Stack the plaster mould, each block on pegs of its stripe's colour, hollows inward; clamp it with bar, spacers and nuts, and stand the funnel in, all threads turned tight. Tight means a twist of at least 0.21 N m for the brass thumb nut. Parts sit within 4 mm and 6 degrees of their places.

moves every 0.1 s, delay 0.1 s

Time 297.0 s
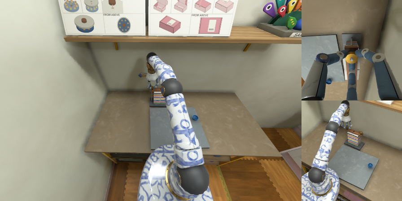C549 R499643411500600500569500573022t500481646i517508645m484511646e521577333

R501498500500550500500i474495486m521483485
R501498500500544501500
R501498500500529500500
R501498500500512500500
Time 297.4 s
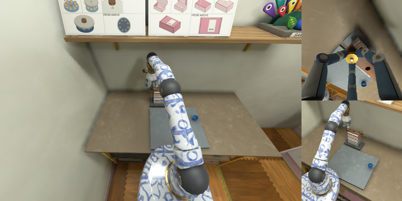C549 R499643411500600500597500523022t500481646i517508645m484511646e520577332

hold
Ri474496486m520482485
R501498499501501500500
R501498499501515500500
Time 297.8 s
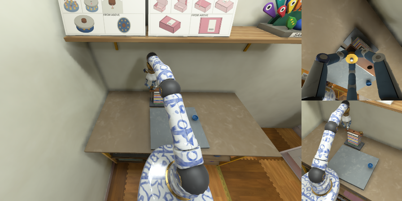C549 R499643411500600500598500518022t500481646i517508645m483511646e520578332

R501499500500532500500i474497487
R501499500500542500500
R501498499500543500500
R500498499500530500500
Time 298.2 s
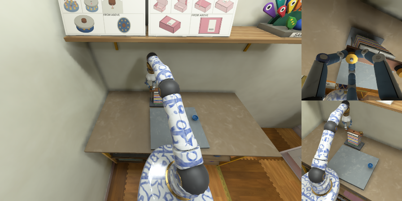C549 R499643411500600500596500473022t500481646i516508645m483510646e518577332

R500499499500513500500
hold
hold
R500498499500513500500i474498487m521481485
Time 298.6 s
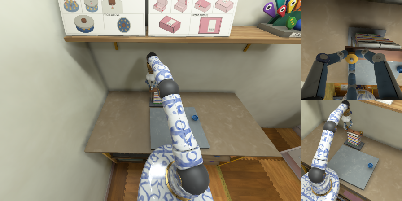C549 R499643411500600500590500455022t500481646i516508645m483510646e518577332

R500498499500523500500
R500498499500518500500
hold
hold
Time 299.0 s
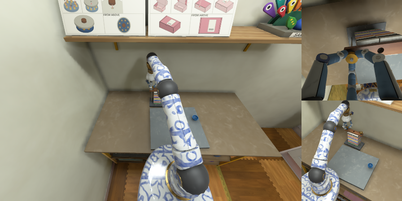C549 R499643411500600500577500437022t500481646i516508645m483510646e517578332

hold
R500498499500513500500
R500498499500524501500
R500498499500519500500
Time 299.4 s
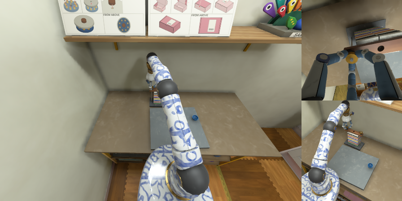C549 R499643411500600500570500428022t500481646i516509646m483510646e517578332

hold
R500498499500502500500
hold
R500498499500503500500t500516492i473499486m521481484
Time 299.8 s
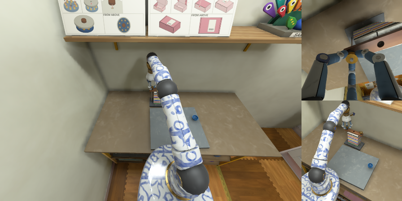C549 R500643411500600500561500421022t500481646i516509645m483510646e516578332

R500498499500513500500
R500498499501522500500
R500498499501518500500
hold
